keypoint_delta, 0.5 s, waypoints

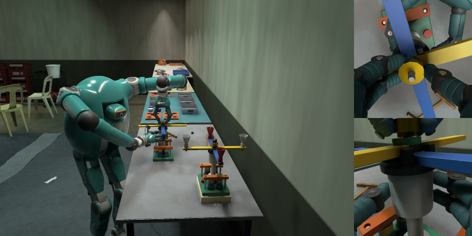R -83 560 1532, 67 0 74, 74 0 -67, 42, tips 0 -32 145, 12 28 147, -12 28 146. L -82 487 1538, -1 100 -2, -97 0 26, 20, tips 0 19 146, 12 -17 146, -12 -19 147. Base. Camera 1506, 0 29 96, 100 -1 0

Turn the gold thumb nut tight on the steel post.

R499500499512500490490501510t500514496i500489497m500491498 L501500502534501513467500484t500486495i500509497m500512496
